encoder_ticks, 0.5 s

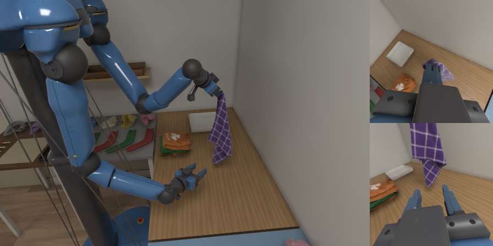R joints 12 -14 81 94 -54 -111, 464 -114 184, 72 67 -18, 69 -73 0, 50. L joints -38 31 104 -49 -110 23, 581 26 494, 58 44 -68, 33 -90 -30, 2. Torso joints 839. Camera 319 -837 895, 10 84 -53, 99 -15 -5
2188,1893,2966,3115,1430,784,50,1618,2398,3228,1496,795,2313,2,839

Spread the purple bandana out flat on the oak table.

2188,1893,2966,3115,1429,783,50,1622,2418,3190,1482,764,2453,0,839
